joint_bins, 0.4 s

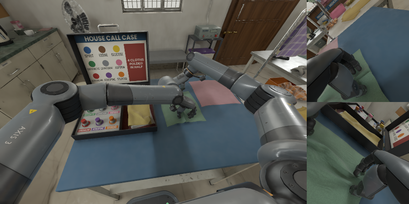R joints 59 58 -52 69 113 -77 -70, 635 -265 17, -1 0 -100, 6 100 -1, 37, tips 16 25 124, 25 65 124, 6 91 124, -13 40 67. L joints 89 15 -85 85 95 -41 -9, 457 -253 16, -1 0 -100, 6 100 0, 38, tips 17 -20 124, 26 -73 124, 6 -76 124, -13 -40 66. Torso joints 544. Base. Head -11 46. Camera 128 -15 501, 68 -14 -72, -20 -98 0

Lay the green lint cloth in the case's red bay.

128 128 128 129 128 128 129 40 129 138 124 128 122 127 128 121 128 128 128 126 128 129 128 129 128 128 129 24 129 115 125 127 136 127 128 135 126 128 128 126 128 128 128 128 128 128
